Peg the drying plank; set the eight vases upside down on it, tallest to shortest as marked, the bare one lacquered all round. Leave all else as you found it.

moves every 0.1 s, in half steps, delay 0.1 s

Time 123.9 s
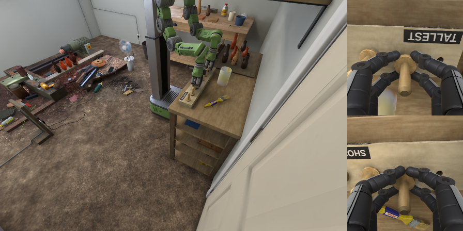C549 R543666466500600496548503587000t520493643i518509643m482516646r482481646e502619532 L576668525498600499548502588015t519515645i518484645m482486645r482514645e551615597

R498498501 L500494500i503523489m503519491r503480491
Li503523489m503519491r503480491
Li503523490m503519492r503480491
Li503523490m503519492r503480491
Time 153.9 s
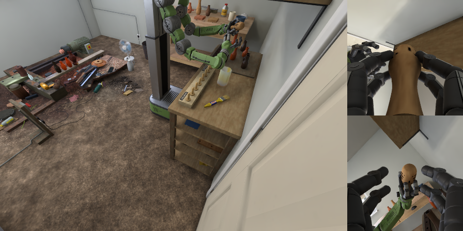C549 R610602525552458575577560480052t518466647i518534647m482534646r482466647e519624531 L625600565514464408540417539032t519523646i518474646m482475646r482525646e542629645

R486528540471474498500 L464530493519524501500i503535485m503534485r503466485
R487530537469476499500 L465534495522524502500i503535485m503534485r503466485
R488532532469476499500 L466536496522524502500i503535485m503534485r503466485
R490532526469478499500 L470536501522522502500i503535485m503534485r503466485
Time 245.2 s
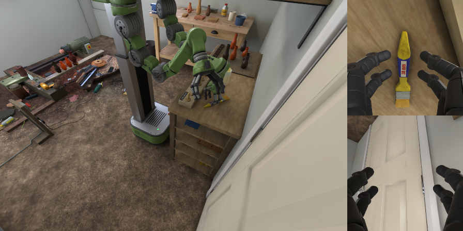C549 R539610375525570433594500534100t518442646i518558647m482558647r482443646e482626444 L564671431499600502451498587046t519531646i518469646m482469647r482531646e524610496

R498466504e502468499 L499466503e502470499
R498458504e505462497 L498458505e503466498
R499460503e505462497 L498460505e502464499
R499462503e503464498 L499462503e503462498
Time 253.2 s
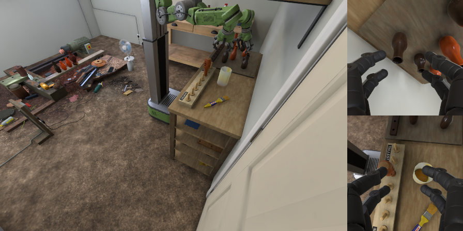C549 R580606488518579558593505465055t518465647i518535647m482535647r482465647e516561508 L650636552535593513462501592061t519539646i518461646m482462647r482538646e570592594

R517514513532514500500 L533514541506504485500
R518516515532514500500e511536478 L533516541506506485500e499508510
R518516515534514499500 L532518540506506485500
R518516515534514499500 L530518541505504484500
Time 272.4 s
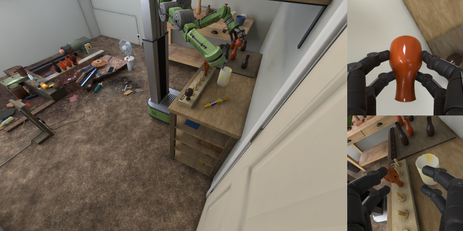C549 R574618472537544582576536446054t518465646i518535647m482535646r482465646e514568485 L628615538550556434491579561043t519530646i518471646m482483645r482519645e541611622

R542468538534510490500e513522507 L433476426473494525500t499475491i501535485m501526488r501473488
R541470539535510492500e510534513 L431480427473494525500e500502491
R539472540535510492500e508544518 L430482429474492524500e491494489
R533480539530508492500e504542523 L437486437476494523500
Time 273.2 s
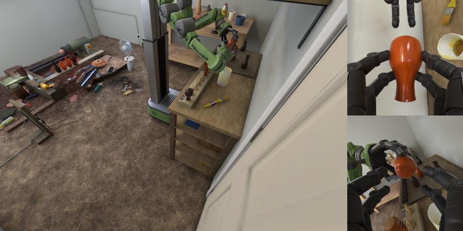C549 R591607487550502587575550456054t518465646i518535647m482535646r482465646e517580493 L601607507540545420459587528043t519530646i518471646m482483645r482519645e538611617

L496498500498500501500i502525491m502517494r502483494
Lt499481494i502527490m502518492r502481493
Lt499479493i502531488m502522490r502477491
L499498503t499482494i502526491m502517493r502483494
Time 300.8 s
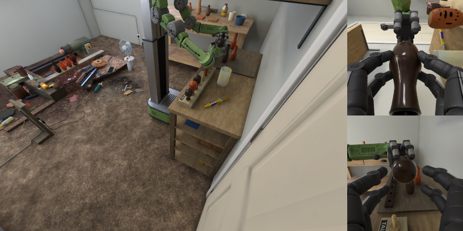C549 R585619522551500586586501449055t518465647i518536647m482536647r482465647e504590520 L595619539473500404500600500034t519525646i518475646m482477646r482525646e540611627

hold
R503498505500496500500
R510496513501494497500
R514498520501494497500
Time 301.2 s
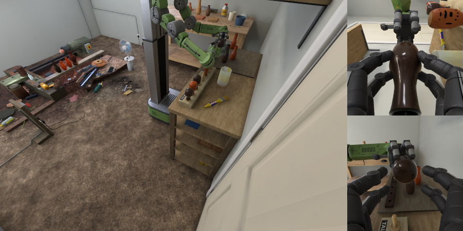C549 R586619522550500587587501450055t518465647i518536647m482536647r482465647e505590520 L595619539473500404500600500034t519525646i518475646m482477646r482525646e540611627

R514498524500496500500t500503500i500497500m500497500r500503500
R510498526t500505500i500495500m500495500r500505500
R510498526t500505500i500495500m500495500r500505500
R509500525t500505500i500495500m500495500r500505500
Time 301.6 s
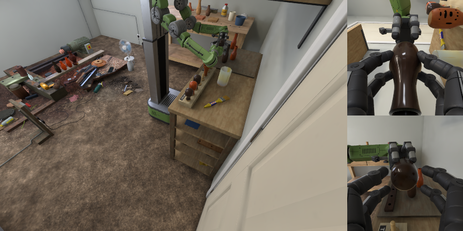C549 R589619527547500588588500453050t518467647i518534647m482534647r482467647e507590521 L595619539473500404500600500034t519525646i518475646m482477646r482525646e540611627

R507498521t500505500i500495500m500495500r500505500
R504498511t500505500i500495500m500495500r500505500
Rt500505500i500495500m500495500r500505500
Rt500505500i500495500m500495500r500501500
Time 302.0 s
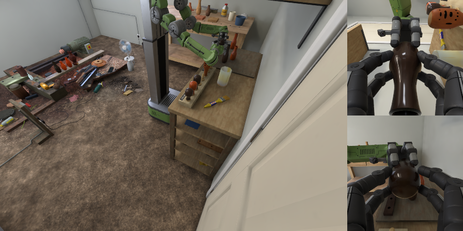C549 R591619531547500588588500453038t518473647i518528647m482528647r482472647e507591522 L595619539473500404500600500034t519525646i518475646m482477646r482525646e540611627

Rt500499500i500495500m500495500
Rt500502499i500498499m500498499r500503499 L497498502
Rt500512496i500486495m500486495r500517495
Rt500521492i500475490m500475490r500529489 Lt499477490i501534485m501532485r501466485
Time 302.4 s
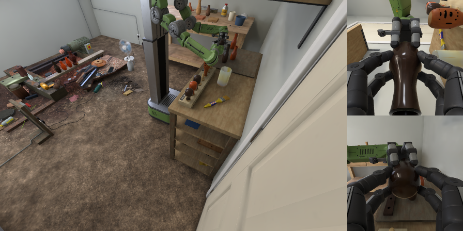C549 R591619531547500588588500453034t518474647i518524647m482525647r482472647e507591522 L595619539474500404500600500034t519525646i518475646m482477646r482525646e540611627

Rt500520493 Li501534485m501532485r501466485
Rt500520492i500473489m500473489r500530488 Li501534485m501532485r501466485
Rt500522491i500469486m500469486r500532486 Li501534485m501532486r501466486
Rt500524490i500466484m500466484r500535484 Lt499482493i501527490m501525490r501473490
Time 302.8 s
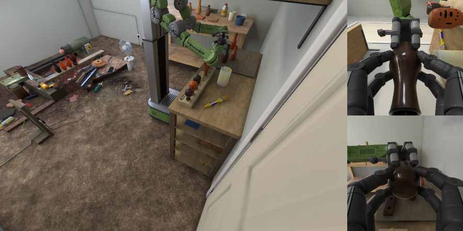C549 R591619531547500588588500453030t519477646i518523646m482523646r482475646e507591523 L595619539474500404500600500034t519525645i518475646m482477646r482525646e540611627

R498496501 L497496502t500494499i500510498m500509498r500491498
Ri500467485m500467485 Lt500501500i500499500m500499500r500501500
R498496501 L497496502t500501500i500499500m500499500
Lt500501500i500499500m500499500r500501500
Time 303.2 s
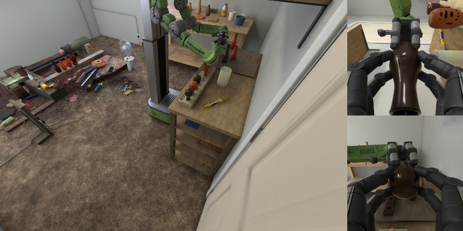C549 R591619531547500588588500453028t519478646i518522646m482522646r482475646e506591523 L595619539474500404500600500036t519526646i518474646m482475646r482527646e539611627

L498498501t500502500i500498500m500499500r500501500
R497498499t499521492i500471487m500470487r500532486 L500498504t500505500i500494500m500494500r500505500
R490498487t499516494i500477491m500477491r500526490 L506498515t499512500i500490500m500487500r500511500
R482498473 L514498529t499503500i500497500m500494500r500504500
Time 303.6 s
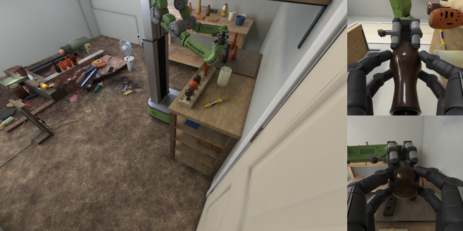C549 R591619531547500588588500453028t519478646i518522646m482523646r482475646e506591523 L595619539473500404500600500043t519529646i518471646m482472646r482529646e539611627

R478500462498500501500 L520498539503500498500t499502500i500497500m500496500r500503500
R476500458493500504500 L522498543507502496500
R481498458486500508500t499518493i501475490m501474490r501528489 L521494534516504491500
R486500462477500513500t499519493i501473489m501473489r501529488 L520492523524504489500
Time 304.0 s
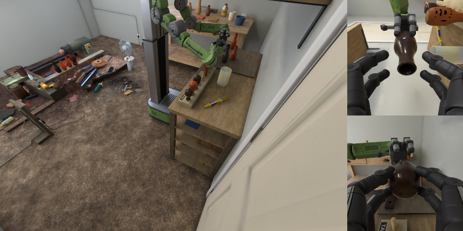C549 R587619523547502588588500453029t519478646i518523646m482523646r482475646e506589519 L599619547473503404502600503053t518535646i518465646m482465646r482535646e542610628

R488500463471500514500t499521492i501470487m501470487r501532486 L522492518529506486500
R488502459468500516500t500524490i501467484m501466484r501536484 L524494514532506484500
R489504456467500519500 L527492510534506483500
R491504455467500519500r501535484 L526494509532508484500
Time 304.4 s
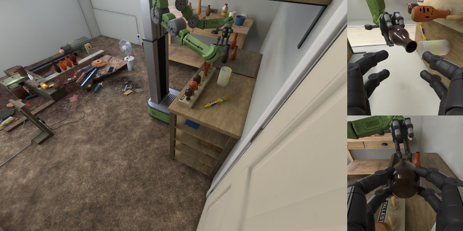C549 R584620514546525585588500453028t519478646i518522646m482523646r482475646e505586517 L604618551471526408512597523054t518535646i518465646m482465646r482535646e547607627

R490506458467500519500t499523490i501467484m501467484r501535484 L527496510532508484500
R488506459468500516500 L527500512535506485500
R485504460468500516500 L529502515534506483500
R481504462467500519500 L531504519534506483500
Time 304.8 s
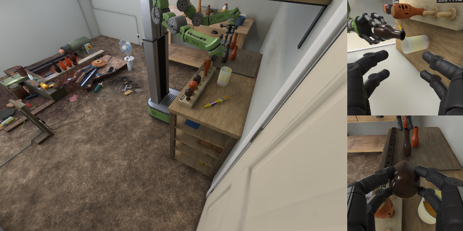C549 R582623504541551576588500452028t519478646i518522646m482523646r482476646e506582515 L611619554471551419525586545054t518535646i518465646m482465646r482535646e556602624

R478506464467500519500 L533508525534506483500
R477506467466500517500 L535510529534508483500
R473506469466500517500 L539514533534508483500
R467506470467500519500 L541518536534506483500
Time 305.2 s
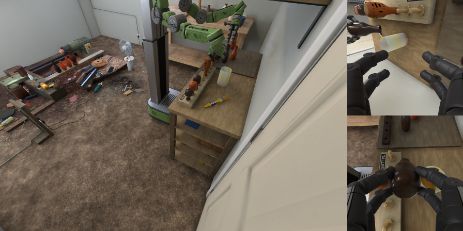C549 R577625495533573560588500452028t519478646i518522646m482523646r482476646e506580515 L618621559475573437537568563054t518535646i518465646m482465646r482535646e563597621

R464508472467500519500 L542522541532506484500
R459506477469500518500 L543526544532506484500
R455506482469500518500 L546528550534506483500
R452508484467500519500i501467484m501466484r501535484 L547530551534506483500
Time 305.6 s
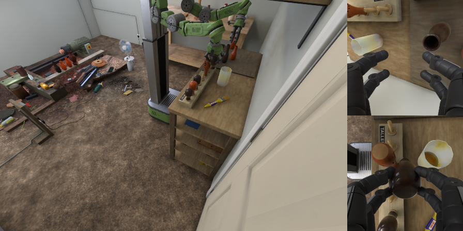C549 R569627488521589540588500452028t519478646i518522646m482523646r482476646e504580519 L629627568482589458548545575054t518535646i518465646m482465646r482535646e570593618

R450508485467500519500i501467484m501466484r501535483 L549534555534506483500
R448508486469500518500i501467484m501466484r501535483 L550536557534506483500
R452510488470500517500i501467484m501467484r501535484 L547534554531506482500
R456510488474500515500i501467484m501466484r501535484 L541532548528506484500
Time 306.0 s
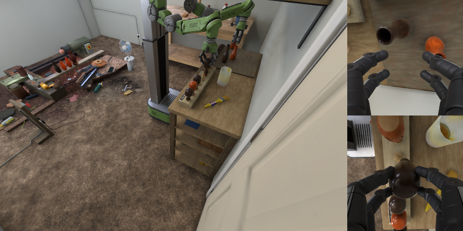C549 R558629483509598516587500451028t519478646i518522646m482523646r482476646e499584526 L640635581491598483555519581054t518535646i518465646m482465646r482535646e575593616

R466506492481500511500i501467484m501466484r501535484 L530524536521504488500
R476502495488500507500i501467484m501466484r501535484 L518516524514502492500
R487500498493500504500i501467484m501466484r501535484 L509508511
Ri502467484m502466484r501535484e503516498 Le502498499
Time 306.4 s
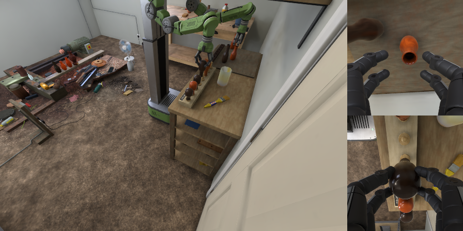C549 R551631481501600501587500451028t519478646i518522646m482523646r482476646e495587531 L648640590499600499559501581054t518535646i518465646m482465646r482535646e577595615

Ri502467484m502466484r502535484
Ri502467484m502466484r502535484
Ri502467484m502466484r502535484
Ri502467484m502466484r502535484 L497498502
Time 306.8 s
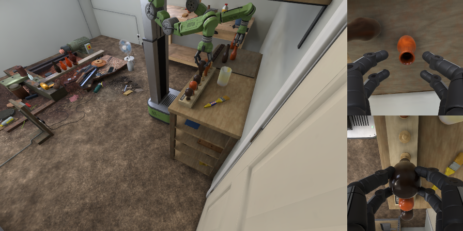C549 R551631480500600500587500451028t519478646i518522646m482523646r482476646e496589531 L648641590500600500559501581054t518535646i518465646m482465646r482535646e577595615

R498504501i502467484m502466484r502535484 L498506504e497494502
R499512498i502467484m502466484r502535484 L498520504501500497500
R500522496i502467484m502466484r502535484 L498536504
R499534498501500497500i502467484m502466484r502535484 L498552504
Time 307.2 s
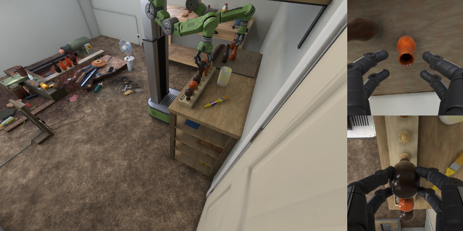C549 R551632480500600500587500451028t519478646i518522646m482523646r482476646e496590531 L648643590500600500559500581054t518535646i518465646m482465646r482535646e576595615

R500538500i502467484m502466484r502535484 L499562503
R498542501i502467484m502466484r502535484 L499566503
R498538501i502467484m502466484r502535484 L498558501t500496500i500505500m500505500r500495500
R497528502i502467484m502466484r502535484 L498546501
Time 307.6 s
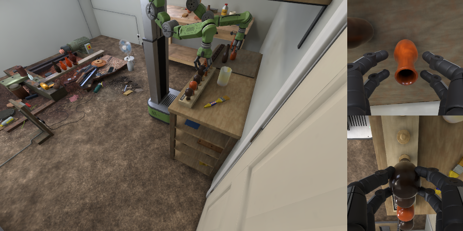C549 R551641480501600501587499451028t519478646i518522646m482523646r482476646e495594531 L648656591500600500559500581054t518535646i518465646m482465646r482535646e575599615

R497520502t499512496i501482494m501482494r501519494 L497536502t500496500i500505500
R498516501t500501500i500499500m500499500r500501500 L497528502t500496500i500505500m500505500r500495500
R498510501t500499500i500501500m500501500r500499500 L498516501t500496500i500505500r500495500
R498504501t500499500i500501500m500501500r500499500 L498506501t500496500i500505500m500504500
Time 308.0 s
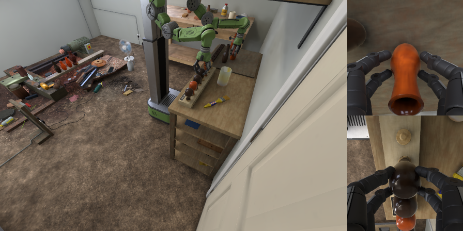C549 R551646480501600501587499451030t519477646i518524646m482524646r482475646e495596532 L648665591500600500559500581044t518530646i518470646m482470646r482530646e575600616

Rt500499500i500501500m500501500r500499500 L498500501t500496500i500505500m500504500r500496500
Rt500498500i500502500m500502500r500498500 Lt500499500i500499500m500504500r500496500
Rt500491500i500509500m500509500r500491500 Lt500496500i500507499m500506499r500494499
Rt499485500i500514500m500514500r500487500 Lt500486496i500521493m500520494r500480494
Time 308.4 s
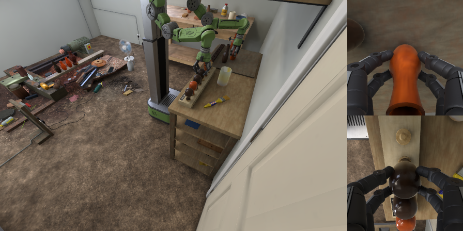C549 R551647480501600500587499451035t519475646i518526646m482526646r482473646e494597532 L648666591501600500559500581038t518527646i518473647m482473647r482527647e575601616

Rt499489500i500510500m500510500r500491500 Lt500482494i500527490m500526491r500475491
Rt500495500i500505500m500505500r500496500
Li500524491m500523491r500476491
hold
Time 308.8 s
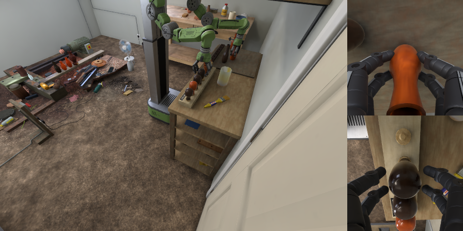C549 R551647480501600500587499451059t518462646i518537646m482537646r482462646e494597532 L648666591501600500559500581033t518525646i518476646m482475646r482525646e575601616

hold
hold
hold
L499496498
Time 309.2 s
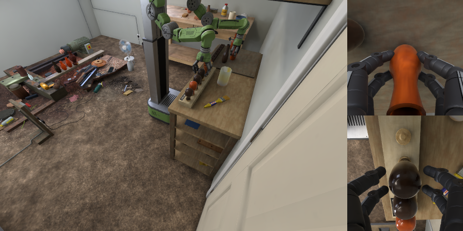C549 R551647480501600500587499451059t519462646i518537646m482537646r482462646e494597532 L648666591501600500559500581033t519525646i518476646m482476646r482525646e575601616

hold
hold
hold
R498484501 L498484501
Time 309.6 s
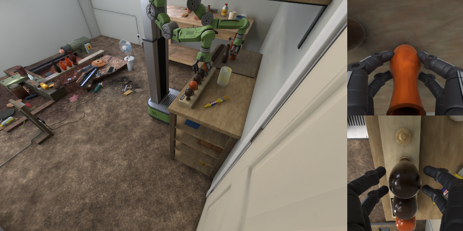C549 R551647480501600500587499451059t519462646i518537646m482537646r482462646e494597532 L648666590501600500559500581033t519525646i518476646m482476646r482525646e575600616

R497468499t500503500i500498500m500498500r500502500 L497470499
R497454502502500499500t500506499i500491499m500491499r500509499 L498460497497500502500
R498450504505500497500t500502500i500498500m500498500r500502500 L496458493491500508500t500483494i500526490m500525491r500474490
R500458504510500494500 L494460485484498512500t500480492i500529488m500528488r500471488
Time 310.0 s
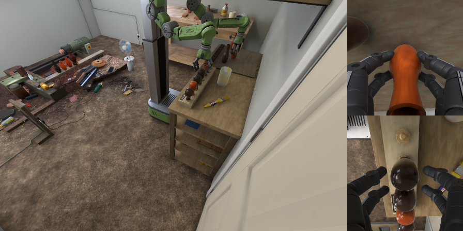C549 R551641480502600501587499451054t519465646i518535646m482535646r482465646e495594531 L648661590500600499559501581033t519525646i518476646m482476646r482525646e575600616

R506472506518500492500 L492464474478498515500t500478491i500532486m500531486r500468486
R512480514525500488500 L491468464475498517500t499477490i500534484m500533485r500466484
R515480519530500483500 L489468456473498518500t499477491
R518482524531500482500 L484470452471500518500r500467485
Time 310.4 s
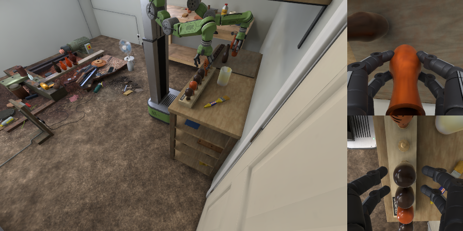C549 R553634482508599514587500451054t519465646i518535646m482535646r482465646e496588528 L647653584490598484557519580032t519524646i518476646m482476646r482524646e579595616

R520486528531500482500 L480470449471498518500
R522488531531502482500 L477472451471498518500
R525488532531502482500 L475474452471498518500
R526488534531500482500 L473474453470498519500
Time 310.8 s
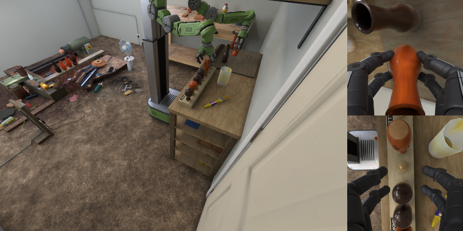C549 R558631488521591536587500451054t519465646i518535646m482535646r482465646e496584525 L643647572477590464552543574032t519524646i518476646m482476646r482524646e582591616

R526490534530500481500 L470474455470498519500
R525490532530500481500 L467472459471498518500
R523490533531500482500e508504486 L465472462471498518500
R526488534531500482500e508508486 L459474464471498518500
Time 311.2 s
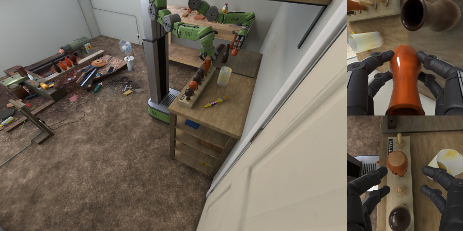C549 R565628496532577556587499451054t519465646i518535646m482535646r482465646e497582523 L636641561466576445543564563032t519524646i518476646m482476646r482524646e583590616

R526490534531500482500e505504493 L455474466471498518500e486520503
R525488532531500482500e509504488 L453472469470500519500
R523488533531500482500e509510488 L449474471470500519500
R525488532531502482500 L448472472471498518500
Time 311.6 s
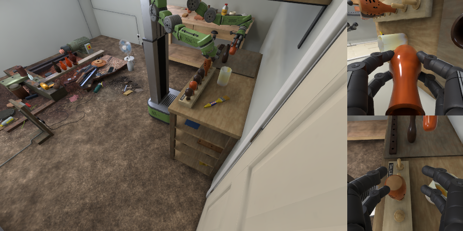C549 R571625504541557572587500451054t519465646i518535646m482535646r482465646e499583520 L627635553457557430532582548032t519524646i518476646m482476646r482524646e579594618

R525490532533502481500 L442472475471498518500
R522488531530500481500 L439472477470498519500
R522488531530500481500 L439472477470498519500
R523490533531500482500 L437474478471500518500
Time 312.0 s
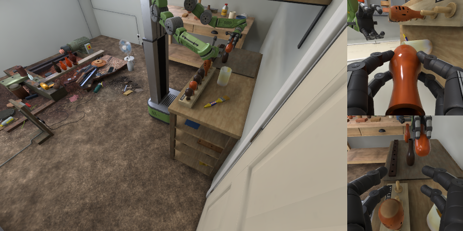C549 R577622511547532582587500450054t519465646i518535646m482535646r482465646e501585519 L615628547452535419519594529032t519524646i518476646m482476646r482524646e571598619

R523492533530502483500 L436474481471500518500
R519496530526502485500 L441476485475500517500
R515498526521500488500e508522502 L449480487478498515500e480512502
R513498527512500493500e503524510 L462486489483500510500
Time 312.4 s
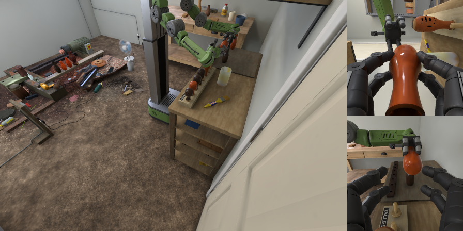C549 R582620517550507586587500450054t519465646i518535646m482535646r482465646e503588518 L601622542450511414506599510032t519524646i518476646m482476646r482524646e560603621

R512498525e501516513 L474490494488500507500
R506498519502500499500 L486494499
hold
R498500501
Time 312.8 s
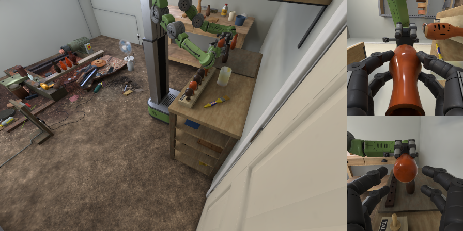C549 R585619522550500587587500450054t519465646i518535646m482535646r482465646e504592520 L596619540450501413500600501032t519524646i518476646m482476646r482524646e556605621

hold
Le498508501
hold
R501498506 Li501534485m501533485r501467485
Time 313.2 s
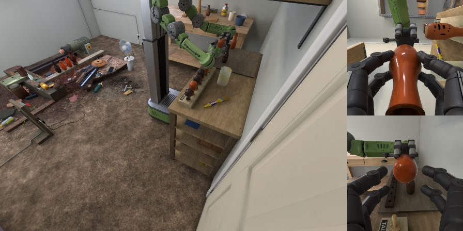C549 R585620522550500587587500450054t519465646i518535646m482535646r482465646e504592520 L596619540450501413500600501032t519524646i518476646m482476646r482524646e556605621

R507496517
R509496525
R511496528
R513496527t500505500i500495500m500495500r500505500
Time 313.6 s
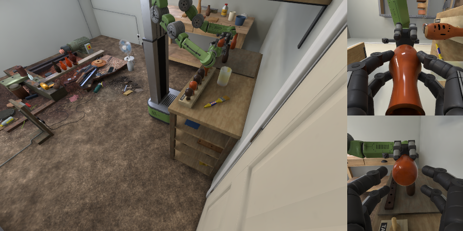C549 R587619525550500587587501450054t519465646i518535646m482535646r482465646e504592522 L596619540450501413500600501032t519524646i518476646m482476646r482524646e556606621

R513498527
R512498525t500505500i500495500m500495500r500505500
R511498524t500505500i500495500m500495500r500505500 Li501534485m501533485r501467485
R507500517t500505500i500495500m500495500r500505500 Li501534485m501533485r501467485
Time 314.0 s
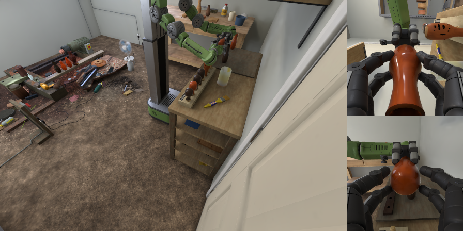C549 R590619531550500587587500450045t519469646i518531646m482531646r482469647e504593524 L596619540450501413500600501032t519524646i518476646m482476646r482524646e556606621

Rt500505500i500495500m500495500r500505500 Li501534485m501533485r501467485
R499498503t500505500i500495500m500495500r500505500 Li501534485m501533485r501467485
Rt500505500i500495500m500495500r500505500 Li501534485m501533485r501467485
Rt500499500i500499500m500501500r500501500 Li501534485m501533485r501467485
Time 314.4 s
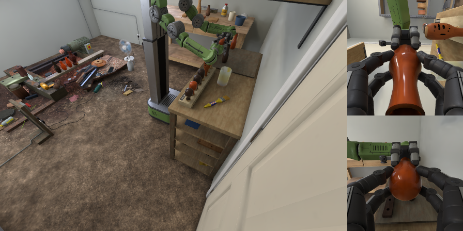C549 R591619533550500587587500450034t519475647i518525647m482526647r482474647e504593525 L596619540450501413500600501032t519524646i518476646m482476646r482524646e556606621

Rt500509497i500487496m500487496r500513496 Li501534485m501533485r501467485
Rt500518493i500474490m500473490r500526490 Li501534485m501533485r501467485
Rt500526489i500465483m500464483r500536483 Li501534485m501533485r501467485
Ri500466484m500465484r500534484 Li501534485m501533485r501467485
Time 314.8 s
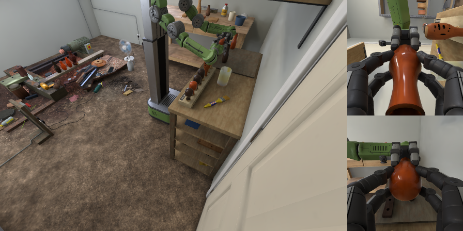C549 R591619533550500587587500450030t519477646i518523646m482524646r482476646e504593525 L596619540450501413500600501032t519524646i518476646m482476646r482524646e556606621

Rt499523490 Li502534485m502533485r502467485
Li502534485m502533485r502467485
L498498501t500488496i501518494m501518494r501482494
R498496501 L498496501t500499500i500501500m500501500r500499500
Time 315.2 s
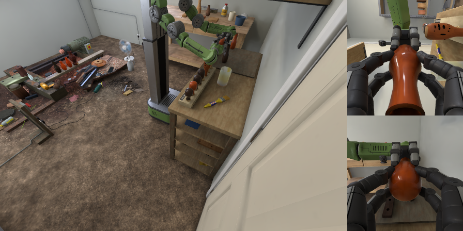C549 R591619533550500587587500450028t519478646i518522646m482523646r482477646e504593525 L596619540450501413500600501032t519524646i518476646m482476646r482524646e556606621

Lt500501500i500499500m500499500r500501500
R497496502 Lt500501500i500499500m500499500r500501500
L496498500t500502500i500499500m500499500r500501500
R498498501 Lt500502500i500498500m500498500r500502500
